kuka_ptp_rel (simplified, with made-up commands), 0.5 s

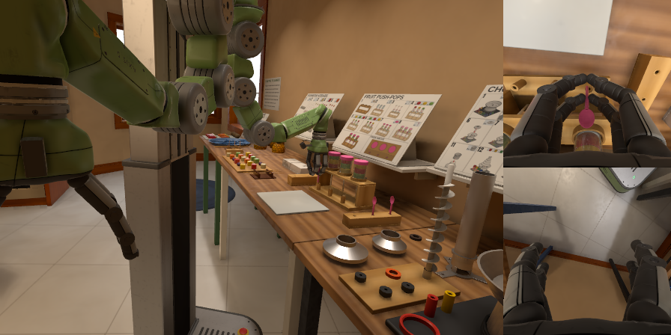R joints 92 -17 79 55 112 158 -25, 67 -602 238, 0 0 -100, 71 70 0, 126, tips 18 -74 147, 18 74 147, -18 74 147, -18 -74 147. L joints 38 -4 24 90 125 142 28, 379 431 101, 0 0 -100, -53 85 -1, 0, tips 18 6 146, 18 -7 146, -18 -9 147, -18 9 147. Torso joints 790. Base. Camera 317 -829 415, -17 95 -24, 98 19 5

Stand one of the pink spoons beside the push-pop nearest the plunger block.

R: PTP_REL {A1 0.02, A2 0.06, A3 -0.04, A4 -0.03, A5 0.02, A6 -0.02, A7 -0.01}
L: PTP_REL {A1 0.36, A2 2.46, A3 -1.66, A4 -1.98, A5 1.77, A6 -2.38, A7 1.41}
